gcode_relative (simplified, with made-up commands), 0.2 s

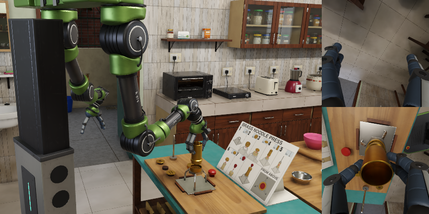R 557 -161 208, 0 0 -100, -99 14 0, 43, tips 0 -30 145, 12 30 147, -12 30 147. L 442 593 138, 0 0 -100, -100 0 0, 126, tips 0 75 145, 12 -74 147, -12 -74 147. Base. Camera -526 -1037 774, 67 70 -25, 73 -69 2

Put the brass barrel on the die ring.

T1 G91 G1 X0.0 Y0.2 Z-1.2 A0.2 B0.0 C0.0 S28.3
